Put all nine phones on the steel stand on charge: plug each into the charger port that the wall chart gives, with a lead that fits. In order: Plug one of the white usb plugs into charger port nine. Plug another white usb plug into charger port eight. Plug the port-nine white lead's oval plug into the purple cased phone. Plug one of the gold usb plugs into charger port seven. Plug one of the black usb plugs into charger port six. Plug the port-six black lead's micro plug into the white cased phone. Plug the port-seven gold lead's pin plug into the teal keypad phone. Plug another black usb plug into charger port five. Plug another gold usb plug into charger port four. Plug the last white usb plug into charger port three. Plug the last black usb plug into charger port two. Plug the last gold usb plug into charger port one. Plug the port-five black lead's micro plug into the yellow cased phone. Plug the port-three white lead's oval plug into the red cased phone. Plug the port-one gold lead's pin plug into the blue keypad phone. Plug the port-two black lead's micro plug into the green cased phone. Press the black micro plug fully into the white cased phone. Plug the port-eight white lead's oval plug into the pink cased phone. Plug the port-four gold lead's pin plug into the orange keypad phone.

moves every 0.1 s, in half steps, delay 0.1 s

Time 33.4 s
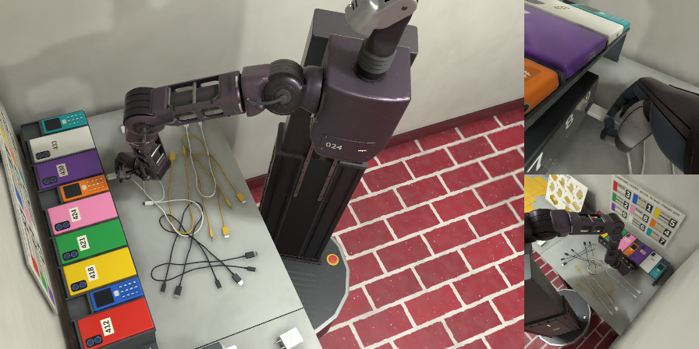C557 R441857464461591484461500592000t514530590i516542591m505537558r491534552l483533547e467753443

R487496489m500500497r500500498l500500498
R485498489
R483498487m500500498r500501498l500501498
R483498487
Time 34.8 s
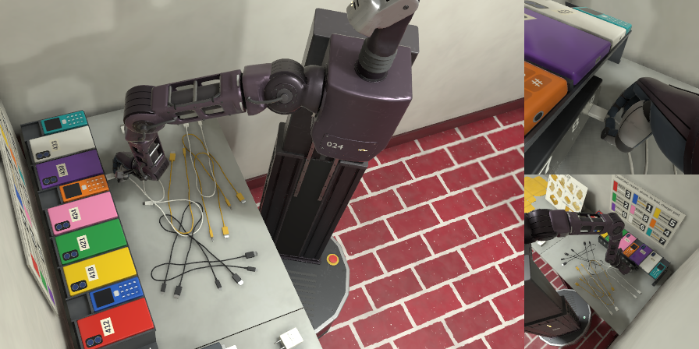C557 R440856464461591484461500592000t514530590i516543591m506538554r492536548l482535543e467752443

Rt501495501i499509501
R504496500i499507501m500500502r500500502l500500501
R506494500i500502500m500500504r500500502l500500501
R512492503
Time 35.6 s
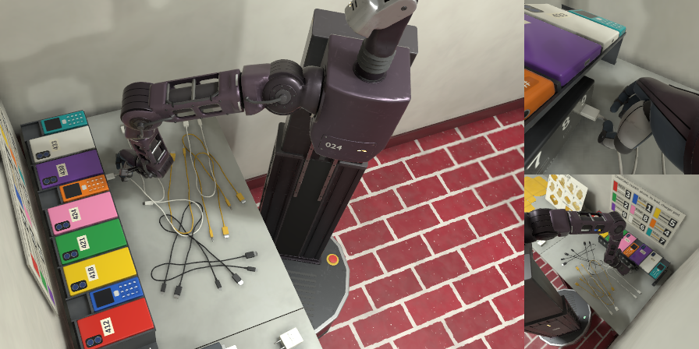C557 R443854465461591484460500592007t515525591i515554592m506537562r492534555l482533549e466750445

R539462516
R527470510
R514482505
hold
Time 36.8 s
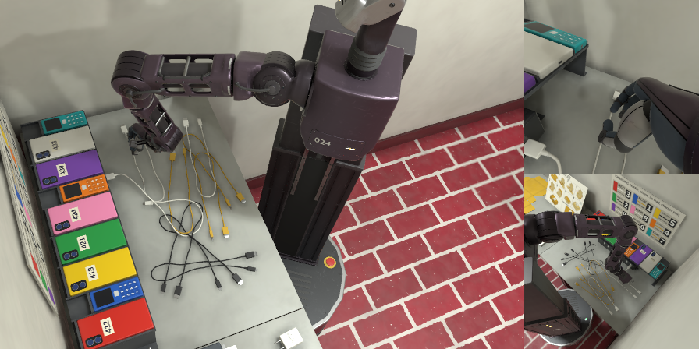C557 R448846485460591488471500596006t515526591i515553592m506537562r492534555l482532550e460744461

B494480436
B495481441
B496485451
B498490467
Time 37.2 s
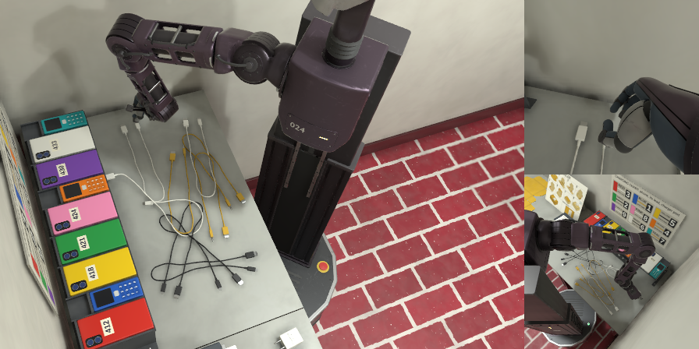C557 R448846514458591496489500599006t515526590i515553592m506537562r492534555l482532550e455744487

B499495484
hold
hold
hold
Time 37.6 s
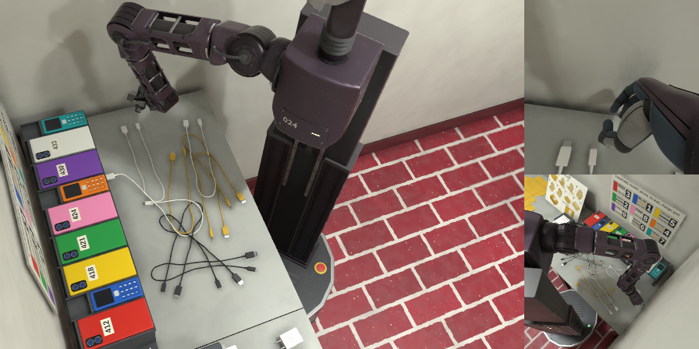C557 R449845520458591498494500600006t515526590i515553592m506537562r492534555l482532550e454743496

hold
hold
hold
hold
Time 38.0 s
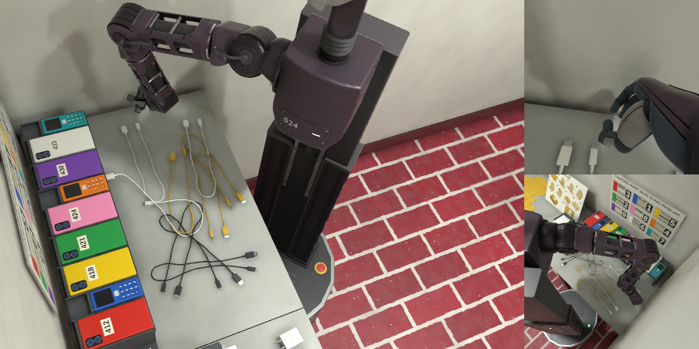C557 R448846520458591498494500600006t515526590i515553592m506537562r492534555l482532550e454744496

R501494489500508500500
R499488482500520500500
R497488476500530500500
R496490472500536500500
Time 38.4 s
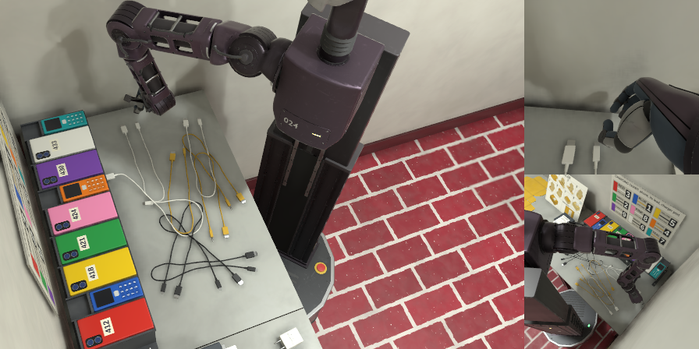C557 R448844518458591501503500600006t515526591i515553592m506537562r492534555l482532550e454742496

R495492470500538500500
R497494470500538500500
R497496470500540500500
R497498470500540500500
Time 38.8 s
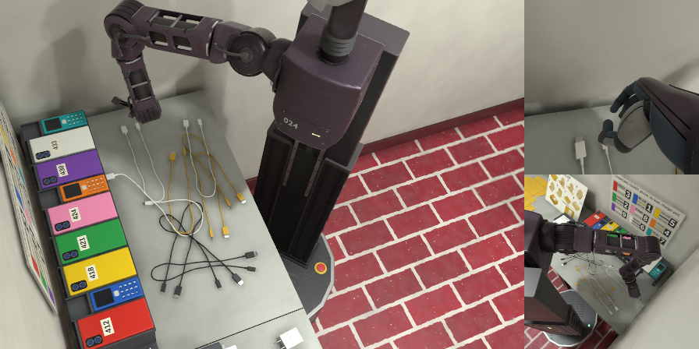C557 R447843512460591513530500595006t515526591i515553592m506537562r492534555l482532550e453740495

R495498470500540500500
R495500470500538500500
R495500470500540500500
R497502470500540500500
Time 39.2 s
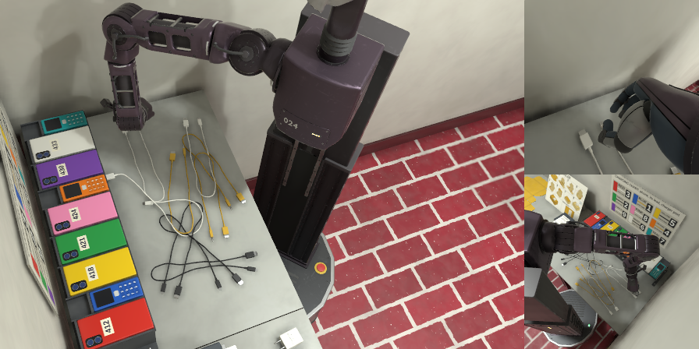C557 R446843507465591523555500583006t515526591i515553592m506537562r492534555l482532550e452741493

R497502470500540500500
R496502472500538500500
R496504474500534500500
R497504476500528500500
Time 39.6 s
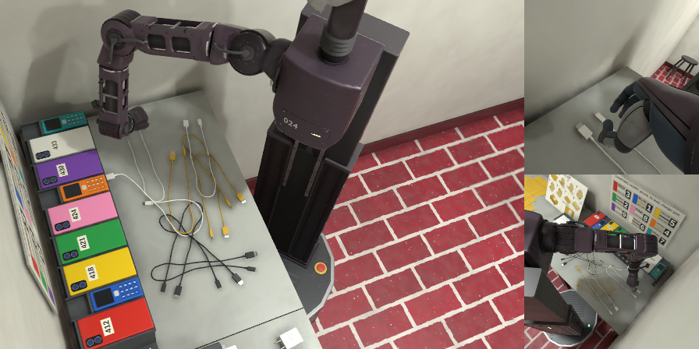C557 R445843501473591532576500565006t515526591i515553592m506537562r492534555l482532550e452743490

R498504480500520500500
R499504484500514500500
R501502489
hold
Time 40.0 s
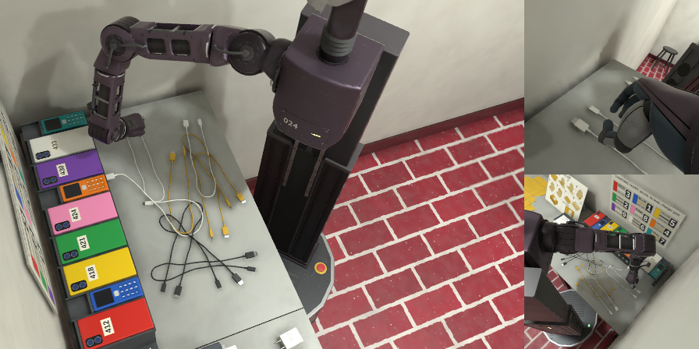C557 R445844498478591535584500554006t515526591i515553592m506537562r492534555l482532550e452745488

hold
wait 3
R501498502
hold
hold
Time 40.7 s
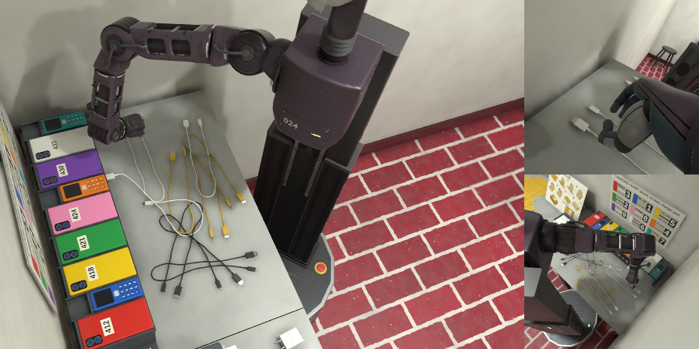C557 R445844498478591535584500554006t515526591i515553592m506537562r492534555l482532550e452745488

hold
R495508512502502499500t499496500i499504500
R486520525504502499500
R482538530503502497500
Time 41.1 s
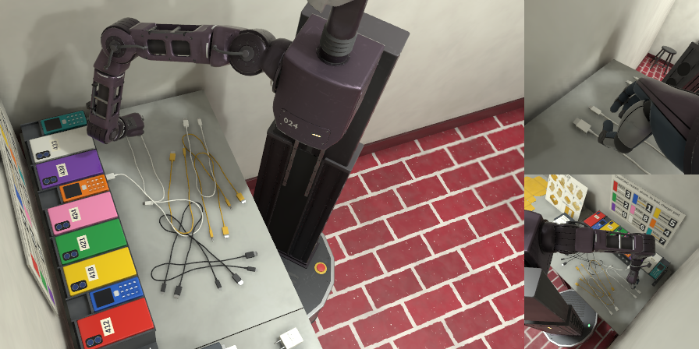C557 R444846500478591536585499553008t515525590i514555592m506537562r492534555l482532550e452746487

R484552530503502497500t500498500
R489554520
R495548512501500498500
R499536504
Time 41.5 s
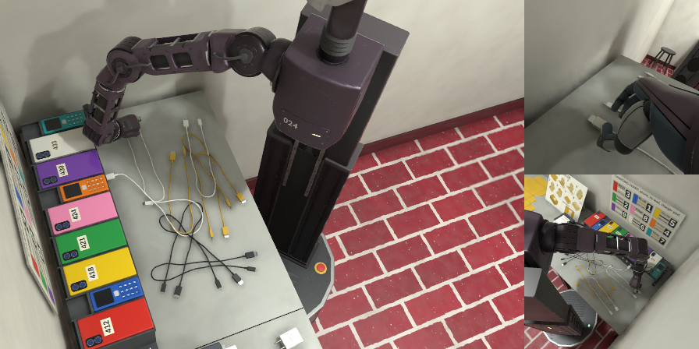C557 R441856505481590538586496552012t514522590i514557592m506537562r492534555l482532550e455756483

R502528501
R501518498
R502512499
hold
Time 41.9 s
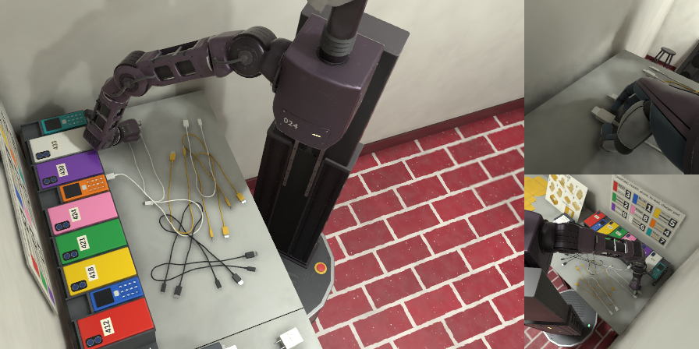C557 R441861506481591538585496552012t514522590i514557592m506537562r492534555l482532550e458764480

R502502499
hold
R502500499
hold
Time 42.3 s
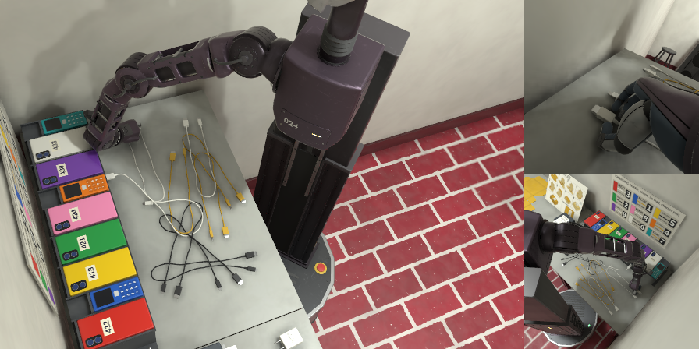C557 R441862505481591538585496552012t515522590i514557592m506537562r492534555l482532550e459765479

hold
Rt500504501i501495500
hold
Ri501495500
Rt499503500i500495500
Ri500495500
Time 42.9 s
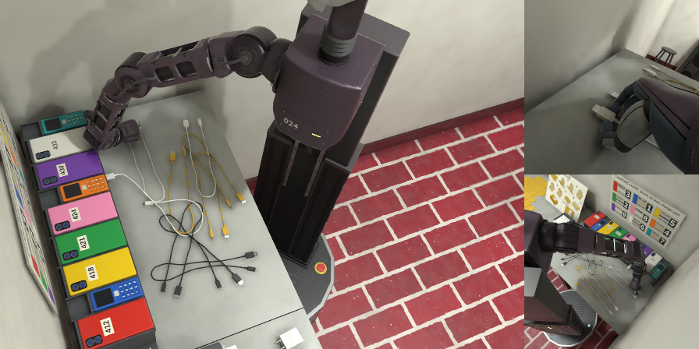C557 R441862505481591538585496552007t515525590i515553592m506537562r492534555l482532550e459765479

Rt499499500i500498499
Rt499503498i501495497m500500498r500500499l500500498
Rt500508496i502492495m500500497r500500497
R502496499i502492495l501500498
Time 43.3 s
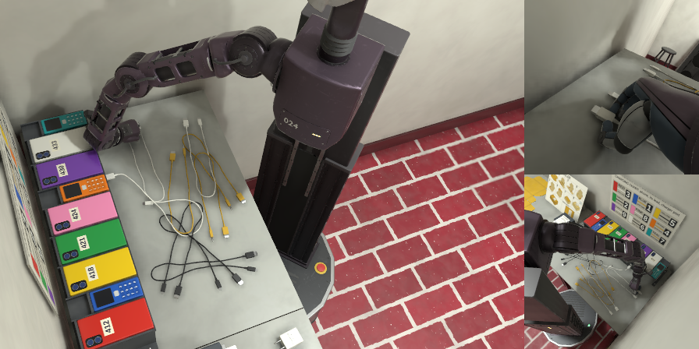C557 R441862506481591538585496552006t515525590i515551592m506537562r492534555l482532550e459765479

R502488499t501510496i502490495m500500497l501500498
R502476499501500502500t501508497i501492496m500500497r500500498e485472505
R502466499499500502500t500505499i500494498r500500498l500500498
R502456499499498502500t500504499i500495498m500500497r500500498l500500498
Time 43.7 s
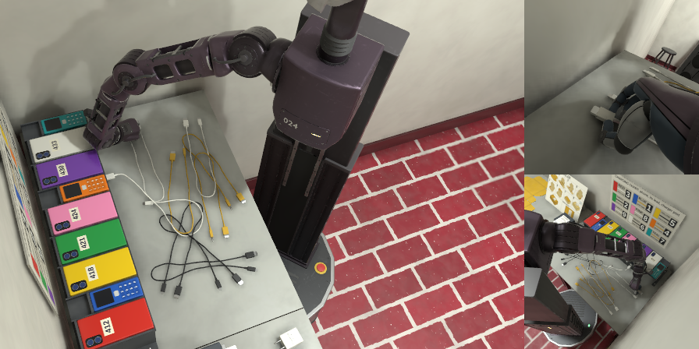C557 R441860506481590538585496552005t515526590i516550592m506537558r492534552l483532547e457762480

R502446499499498502500r500500498
R502440499499498502500m500500498r500500498l500501498
R502440499499500502500t501505498m500501498
R503456497499500502500r499501498
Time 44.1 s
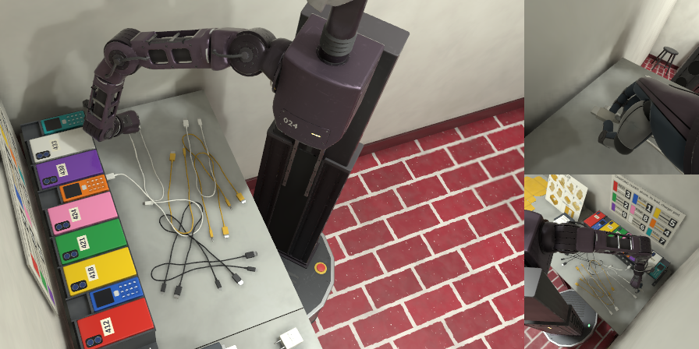C557 R440850506478590537585499553005t515526590i515550592m506537555r492534550l482533545e453750486

R503478497m500501498l500501499
hold
Rr500501499
Rl500501499
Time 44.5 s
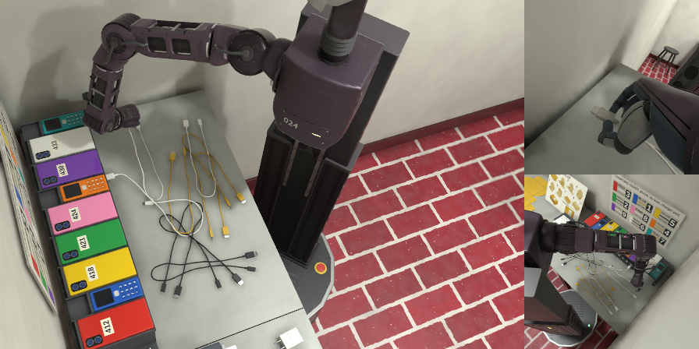C557 R441844505477590536585500553006t515526590i515550592m506538553r491535548l482534544e452744489

R502500501500498500500
R509500508500492500500
R518502518500484500500
R526504526500474500500
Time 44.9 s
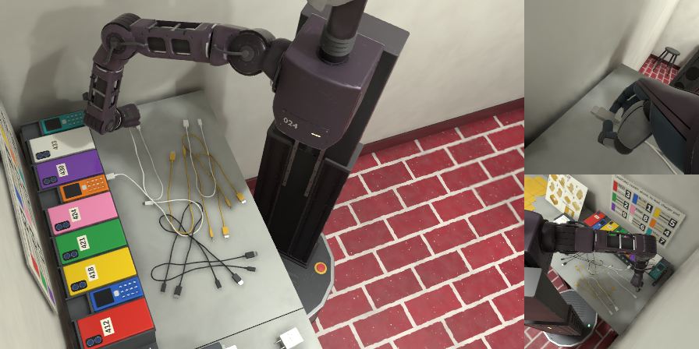C557 R441844506477591535583500555006t515526590i515550592m506538553r492536547l482535543e452744489

R532504530500468500500
R534502532500464500500
R534502532500464500500
R534504532500464500500
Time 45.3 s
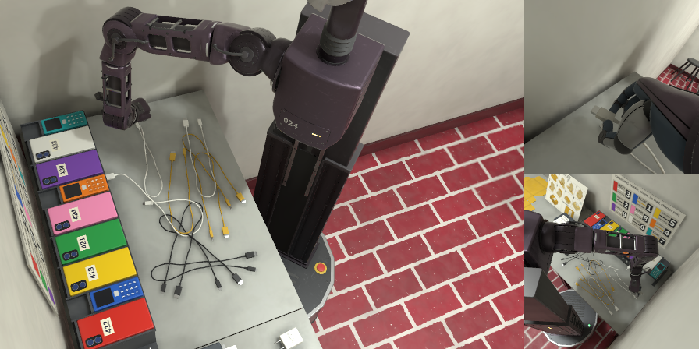C557 R447845512470591530570500572006t515526590i515550592m506538553r492536547l482535543e453742492

R534504532500464500500
R532504532500464500500
R532504532500464500500
R531504528499468498500
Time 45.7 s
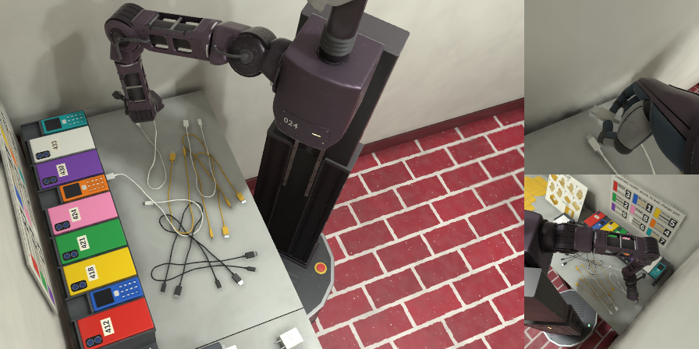C557 R453846519463590521549500587006t515526590i515550592m506538553r492536547l482535543e454743495

R528504525499474498500
R522502518500482500500
R519502515500488500500
R511500509500494500500
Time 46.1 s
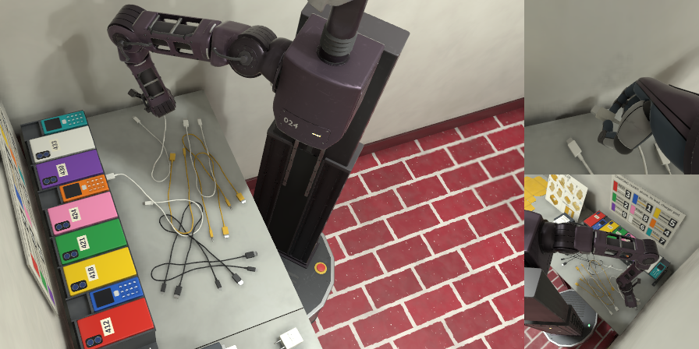C557 R458847524460591513531500595006t515526590i515550592m506538553r492536547l482535543e455745496

hold
hold
hold
hold
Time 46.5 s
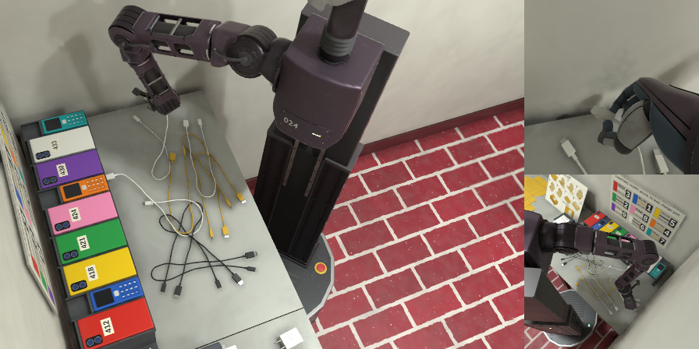C557 R459847525460591512529500596006t515526590i515550592m506538553r492536547l482535543e455745496

hold
R501500496
hold
hold
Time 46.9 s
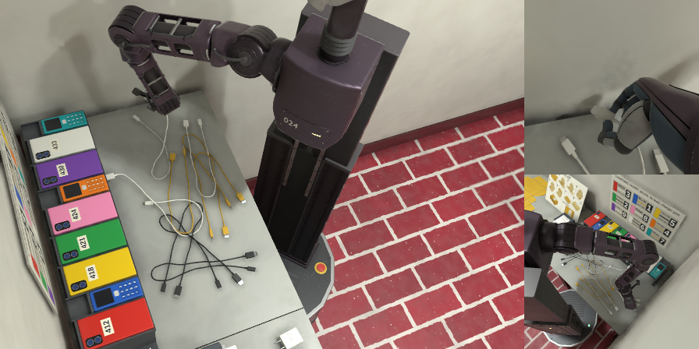C557 R459847525460591512529500596006t515525590i515550592m506538553r492536547l482535543e455745496

hold
B499500503
B497501511
B495503524
R502498499 B492504536
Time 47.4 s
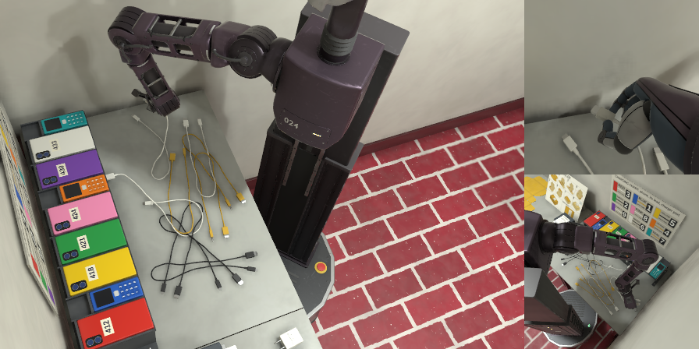C557 R459847524460591511527500596006t515525590i515550592m506538553r492536547l482535543e455745495

B490505547
B488506557
B486506565
B484507571
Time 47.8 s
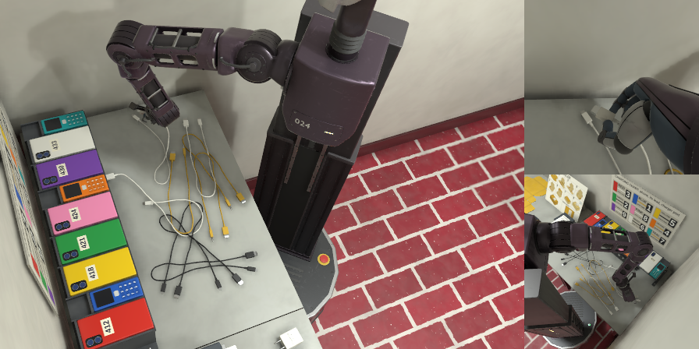C557 R455847511459591506514500599006t515526590i515550592m506538553r492536547l482535543e455745482

B483507575
B483507576
B483507576
B484507572
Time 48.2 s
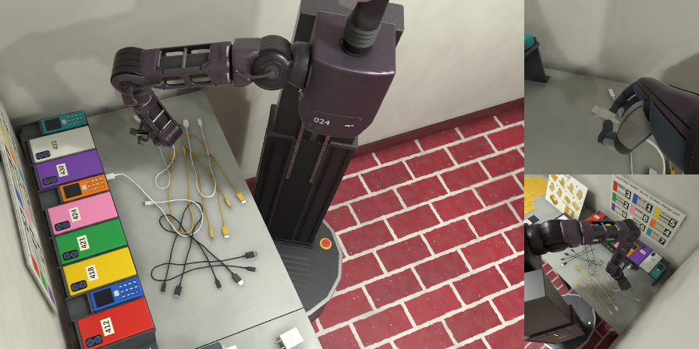C557 R454847491458591496492500600006t515526590i515550592m506538553r492536547l482535543e460745462

B485507567
B486506561
B488506554
B490505543
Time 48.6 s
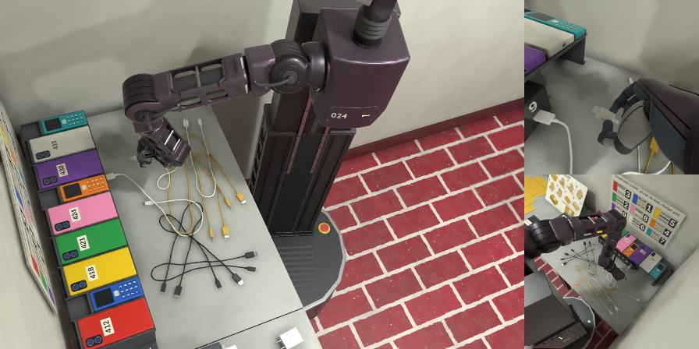C557 R456847471460591488471500596006t515526590i515550592m506538553r492536547l482535543e468745445

B493503532
B496502520
hold
hold
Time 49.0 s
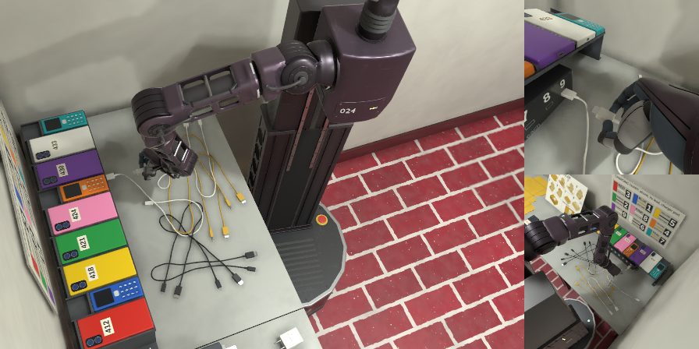C557 R459847462461591484462500592006t515526590i515550592m506538553r492536547l482535543e474745437

R501500498 B500500500
R492512494500498500500
R479524489502496501500
R462532482504494500500
